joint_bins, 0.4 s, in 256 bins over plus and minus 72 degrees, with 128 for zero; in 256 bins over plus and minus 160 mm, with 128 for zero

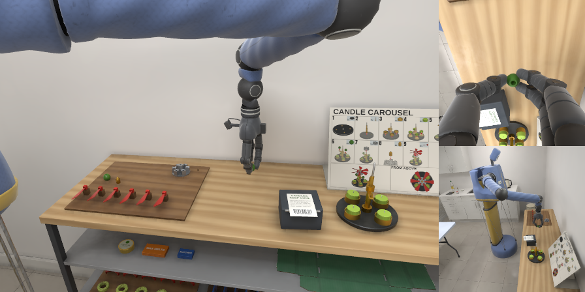R joints 88 47 -108 93 -71 -3 130, 784 -351 135, 0 0 -100, 99 11 0, 15, tips 0 -20 177, 15 18 178, -15 18 178. Torso joints 910. Base. Camera -92 -703 638, 80 43 -41, 45 -89 -5

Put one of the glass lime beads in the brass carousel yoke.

130 135 129 114 126 134 139 2 128 128 128 128 128 128 128 128 128 126 128 128 128
